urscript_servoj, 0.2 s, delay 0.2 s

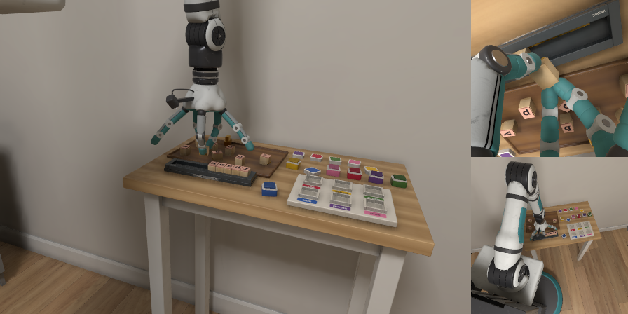R joints -4 53 115 -2 13 -36, 488 30 73, -1 -1 -100, 75 66 -1, 18, tips 0 -27 148, 112 -36 129, 6 10 147, -7 10 146, -112 -36 129. Torso joints 863. Base. Camera 18 -550 328, 66 66 -36, 72 -69 4
servoj([-0.0720, 0.9244, 2.0019, -0.0341, 0.2232, -0.6221])
rq_move(226)
set_thumb([0.000, -0.027, 0.148])
set_index([0.112, -0.036, 0.129])
set_middle([0.006, 0.010, 0.147])
set_ring([-0.007, 0.010, 0.146])
set_little([-0.112, -0.036, 0.129])
set_torso([0.863])
set_base([0.000, 0.000, 0.0000])

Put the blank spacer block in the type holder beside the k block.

servoj([-0.0568, 0.9814, 1.9826, -0.0448, 0.1811, -0.3885])
rq_move(250)
set_thumb([0.000, -0.015, 0.142])
set_index([0.111, -0.036, 0.130])
set_middle([0.002, 0.003, 0.142])
set_ring([-0.002, 0.003, 0.142])
set_little([-0.111, -0.036, 0.130])
set_base([0.000, 0.000, 0.0003])
